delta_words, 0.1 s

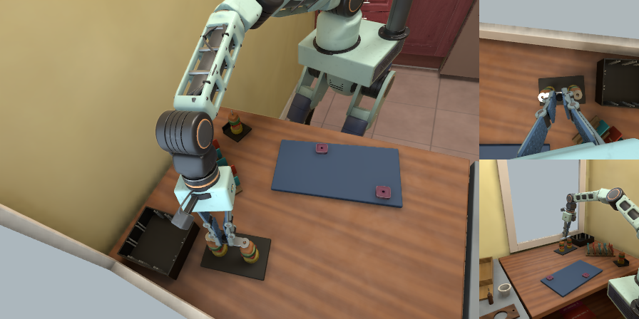R -142 554 204, -1 97 -24, -100 0 6, 15. Base. Camera 689, -15 80 59, 98 19 0

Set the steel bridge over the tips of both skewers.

R left 1 down 5 away 1 close 6 B500500500
